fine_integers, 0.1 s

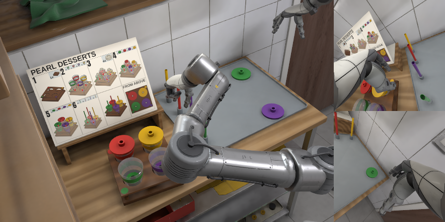R 674 -272 246, 0 0 -100, 94 34 0, 104, tips 9 -10 133, 25 112 135, 6 113 135, -11 113 131. L 623 332 226, 1 1 -100, -96 -29 -1, 22, tips 14 -24 134, 17 -78 136, 7 -47 80, -11 -43 72. Base. Camera -228 864 1112, 64 -36 -68, -55 -83 -8
67440,-27237,24641,-18004,-25724,35,10370,876,-997,13307,2487,11225,13492,650,11268,13535,-1135,11308,13135,62328,33188,22562,-25173,18598,-39,2238,1411,-2365,13445,1677,-7758,13562,685,-4686,8028,-1071,-4324,7159,0,0,0

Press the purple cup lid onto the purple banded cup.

67446,-27236,24635,-18005,-25728,28,10370,877,-993,13308,2491,11221,13493,655,11266,13535,-1140,11305,13136,61234,27752,21728,-25073,18834,11,2227,1403,-2313,13404,1670,-7762,13564,649,-4706,7969,-1074,-4298,7104,2,10,3
